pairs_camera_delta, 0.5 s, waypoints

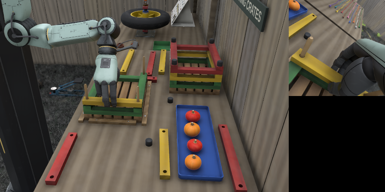R -119 14 1032, 1 86 52, -9 52 -85, 24, tips 19 34 149, 31 77 150, 8 77 150, -14 52 67. Base. Camera 1483, 0 -86 -52

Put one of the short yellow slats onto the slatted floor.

position x=+0 y=+4 z=+2 rotation rx=+0.0 ry=+0.1 rz=-0.1 grip=-14 thumb thumb_x=+1 thumb_y=+2 thumb_z=+0 index index_x=+0 index_y=-1 index_z=-1 middle middle_x=+0 middle_y=-1 middle_z=+0 ring ring_x=+0 ring_y=+0 ring_z=+0 | base forward=+0 left=+0 turn_left=+0.0
